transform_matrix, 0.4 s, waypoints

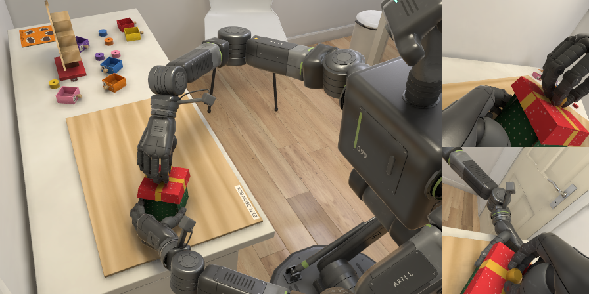R 520 -209 928, 7 11 -99, 53 84 13, 17, tips 15 31 124, 21 62 125, 4 63 126, -13 57 122, -27 60 109. L 542 -178 850, -47 -82 -34, -84 53 -10, 84, tips 13 3 124, 22 -97 125, 4 -96 125, -13 -95 122, -27 -93 107. Base. Camera 656 468 1664, -28 -67 -69, -93 37 1
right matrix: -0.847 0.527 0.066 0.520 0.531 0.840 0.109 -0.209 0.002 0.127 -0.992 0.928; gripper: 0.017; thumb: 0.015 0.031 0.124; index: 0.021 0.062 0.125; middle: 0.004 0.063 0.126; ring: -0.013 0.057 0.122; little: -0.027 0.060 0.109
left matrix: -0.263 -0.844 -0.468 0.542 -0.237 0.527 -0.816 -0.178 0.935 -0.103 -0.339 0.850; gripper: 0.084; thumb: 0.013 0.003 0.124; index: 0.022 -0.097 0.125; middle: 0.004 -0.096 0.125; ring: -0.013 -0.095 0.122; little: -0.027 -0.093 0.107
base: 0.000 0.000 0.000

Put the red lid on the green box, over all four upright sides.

right matrix: -0.847 0.532 -0.002 0.523 0.532 0.847 0.003 -0.203 0.003 0.002 -1.000 0.920; gripper: 0.002; thumb: 0.015 0.041 0.122; index: 0.021 0.057 0.124; middle: 0.004 0.058 0.124; little: -0.027 0.059 0.109
left matrix: -0.265 -0.843 -0.468 0.542 -0.236 0.527 -0.816 -0.179 0.935 -0.106 -0.339 0.849; gripper: 0.070; thumb: 0.012 -0.014 0.125; index: 0.021 -0.088 0.126; middle: 0.003 -0.092 0.125; ring: -0.012 -0.092 0.121
